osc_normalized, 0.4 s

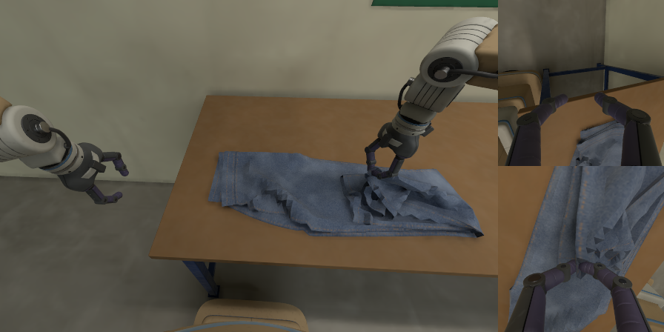R 472 -312 898, 0 0 -100, -95 -31 0, 0, tips 0 -10 143, 0 5 141. L 378 335 921, 35 -1 -94, 94 0 35, 39, tips 0 28 146, 0 -27 147. Base. Head 3 49. Camera 104 5 1319, 66 4 -75, 6 -100 0

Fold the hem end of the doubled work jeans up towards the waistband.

[0.120, 0.046, -0.070, 0.003, -0.005, -0.231, 1.00, 0.000, 0.000, 0.000, 0.000, 0.000, 0.000, 0.000, 0.003, -0.001, 0.000, 0.000, 0.000, 0.39, 0.000, 0.000, 0.000, 0.000, 0.000, 0.000, 0.000, 0.000, 0.000, 0.000, 0.000]
